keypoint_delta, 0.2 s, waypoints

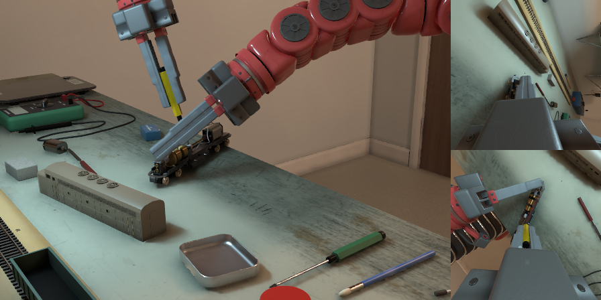R -82 190 805, 28 95 -16, -94 31 14, 10. L -92 240 711, -78 57 -27, -61 -78 11, 0. Camera 1140, -1 32 95, 100 3 0

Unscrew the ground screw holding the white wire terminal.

R500502499494503502511497497 L500503500501500500502500500
